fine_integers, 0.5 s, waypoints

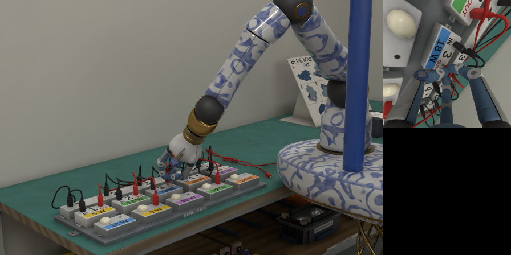R 356 401 68, 57 6 -82, 82 -5 57, 2, tips 0 -4 144, 11 3 145, -11 4 145. Base. Camera -844 1443 599, 71 -66 -24, -69 -73 -2
35566,40111,6805,19259,18686,6651,188,0,-415,14377,1129,252,14548,-1052,356,14541,0,0,0

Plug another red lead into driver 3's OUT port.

35615,40059,5516,19258,18679,6654,1407,0,1009,13421,-1566,-841,12647,1566,-892,12641,-5,8,1
